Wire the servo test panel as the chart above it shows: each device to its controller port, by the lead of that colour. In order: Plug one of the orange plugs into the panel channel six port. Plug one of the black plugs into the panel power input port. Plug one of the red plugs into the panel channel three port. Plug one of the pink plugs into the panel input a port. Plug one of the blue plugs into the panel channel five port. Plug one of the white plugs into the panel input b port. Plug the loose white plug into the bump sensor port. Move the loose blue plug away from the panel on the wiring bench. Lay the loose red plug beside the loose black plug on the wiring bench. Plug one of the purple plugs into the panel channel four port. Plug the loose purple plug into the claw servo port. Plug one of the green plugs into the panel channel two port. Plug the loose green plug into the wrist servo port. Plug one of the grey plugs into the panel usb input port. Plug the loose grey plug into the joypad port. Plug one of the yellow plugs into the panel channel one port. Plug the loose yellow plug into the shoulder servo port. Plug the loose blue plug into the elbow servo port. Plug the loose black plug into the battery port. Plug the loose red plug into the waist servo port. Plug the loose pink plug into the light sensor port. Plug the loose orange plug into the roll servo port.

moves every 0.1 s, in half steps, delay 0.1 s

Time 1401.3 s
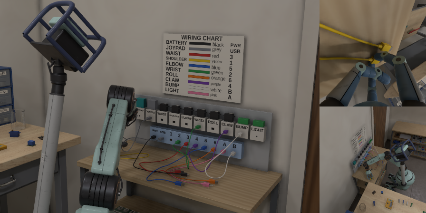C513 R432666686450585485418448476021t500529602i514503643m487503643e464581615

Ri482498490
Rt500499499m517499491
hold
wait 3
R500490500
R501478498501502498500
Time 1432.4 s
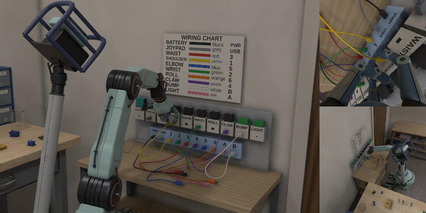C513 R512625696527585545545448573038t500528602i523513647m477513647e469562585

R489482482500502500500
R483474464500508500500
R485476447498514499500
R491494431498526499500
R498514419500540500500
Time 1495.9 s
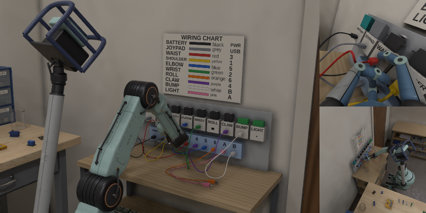C513 R501627710467495594595498533031t500528602i519510647m481510646e484573597

R489500482494498500500
R487500481494496500500
R486502483494496500500
R489502485494498500500
R494500492
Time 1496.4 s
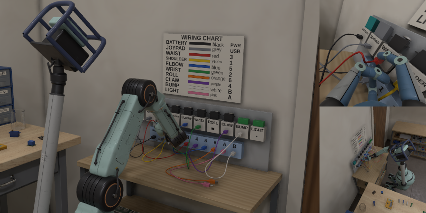C513 R497628705465499594594500535031t500528602i518510647m481510646e482570593

hold
hold
Ri492495500m508495501
Ri491495500
Ri491495500m509495500
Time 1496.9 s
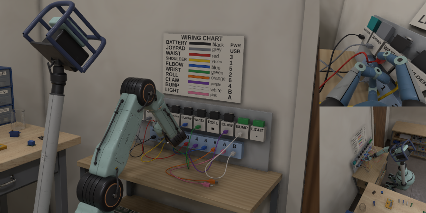C513 R497628705465500594594500535027t500528602i516509647m484509647e482570593

hold
hold
hold
hold
Ri498499499m502499500
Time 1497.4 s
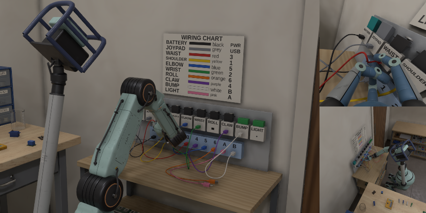C513 R497628705465500594594500535017t500528602i509505647m490505647e482570593

Rt500500498i498499498m503499499
Ri497499498m504499499
Rt500500499i497500497m505499498
Ri497500498
Rt500500502m504499498
R503500503i496500500
R505498507m503500498
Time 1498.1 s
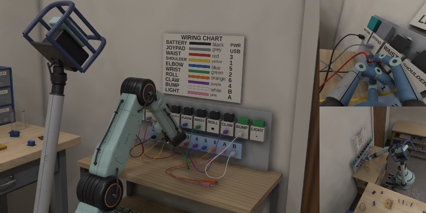C513 R497628705465500594594500535016t500528601i509505646m492504647e482570593

R508498509i495501501m502501498
R511498512
R514500515
R514500517t500500498i502506500m500506503
R513500519500500500500i504512501m501511504
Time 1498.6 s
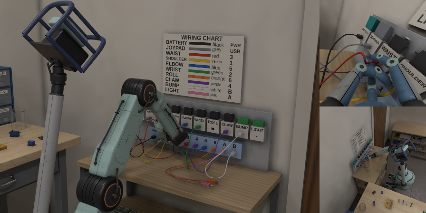C513 R499627707465500593593500535013t500528602i507498646m491499644e483571595

R514502520i502518501m503516505
R515500516i504520503m500517505
R514500512t500500501i505520504m496520506
R511500512i499516503m492522507
R505500510
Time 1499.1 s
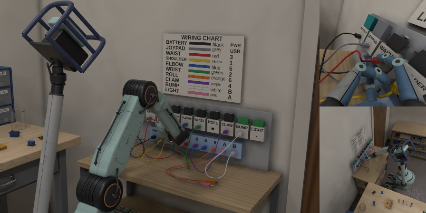C513 R500627709464500593593500536024t500528601i514517648m492494645e484572596

R498500499t500500501i494485498m499518503
R494500489t500500501m496520503
R495500490t500500499m499518500
Rm505512496
Ri497498498m508505495
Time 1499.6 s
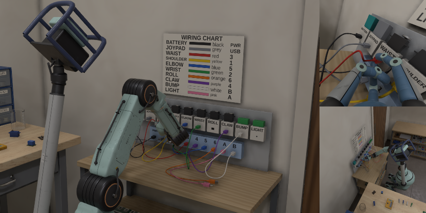C513 R499627707465500594594500535025t500528601i512506648m486515649e483571595

Ri500502500m507499496
Ri502505501m506495497
Rt500500501i502506502m505494497
hold
hold
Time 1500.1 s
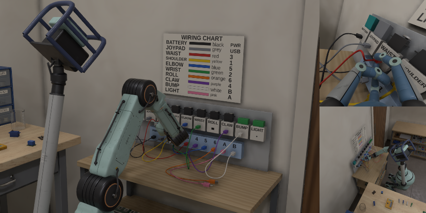C513 R499627707465500594594500535025t500528601i512506648m488515646e483571595

R500500500t500500501i508504499m495503500
Ri509503499m493506500
Ri510502499m491509500
Ri504501500m494503501
Ri499500499m498496500
